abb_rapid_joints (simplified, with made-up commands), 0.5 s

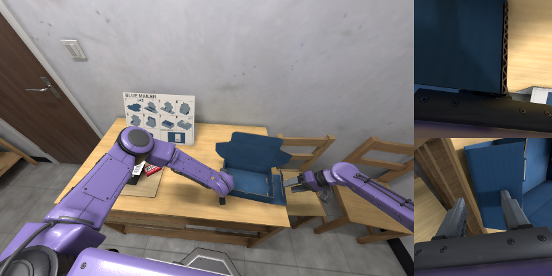R joints 64 69 88 84 -37 -67 17, 484 -325 59, 3 60 -80, 4 80 60, 55. L joints 87 7 52 95 -122 -71 133, 507 -8 29, 60 -2 -80, 5 100 1, 14. Torso joints 800. Base. Head 9 48. Camera 124 12 734, 66 10 -74, 16 -99 0
T_ROB_R: MoveAbsJ [64.3,69.4,88.1,84.5,-36.7,-67.3,16.5], v10, fine, tool0;
T_ROB_R: g_MoveTo 55.1;
T_ROB_L: MoveAbsJ [87.0,7.2,52.2,94.6,-121.6,-71.0,132.8], v10, fine, tool0;
T_ROB_L: g_MoveTo 13.9;
Set_torso [799.6];
Set_base [0.0,0.0,0.0];
Set_head [9.0,48.1];

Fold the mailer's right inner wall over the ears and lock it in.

T_ROB_R: MoveAbsJ [62.3,68.2,89.1,81.5,-30.7,-68.3,11.9], v30, fine, tool0;
T_ROB_R: g_MoveTo 55.3;
T_ROB_L: MoveAbsJ [85.7,6.4,51.5,92.9,-123.1,-70.9,133.7], v20, fine, tool0;
T_ROB_L: g_MoveTo 12.7;
Set_base [-0.1,0.0,0.0];
